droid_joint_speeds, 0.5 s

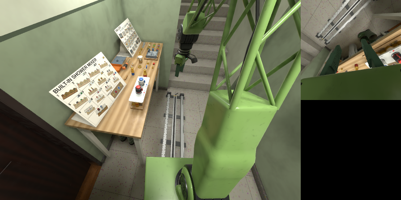R joints -2 18 121 0 41 -54, 655 24 186, 0 0 -100, -83 55 0, 58. Torso joints 573. Camera 18 197 641, 66 2 -76, 3 -100 0

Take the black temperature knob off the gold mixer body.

[0.00, 0.00, 0.00, 0.00, 0.00, 0.00, 0.44, 0.000]
